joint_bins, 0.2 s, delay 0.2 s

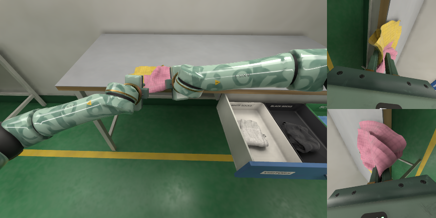R joints 117 22 -109 101 -159 70 160, 690 -36 178, 75 17 -64, -63 -10 -77, 5. L joints 82 31 -72 113 43 -95 8, 665 86 176, 84 -10 -53, 53 -6 85, 20. Torso joints 127. Base. Head 0 48. Camera 251 0 517, 67 0 -74, 0 -100 0

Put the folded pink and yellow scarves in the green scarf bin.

128 128 128 128 128 128 128 15 125 129 126 128 118 133 129 111 128 128 128 128 128 128
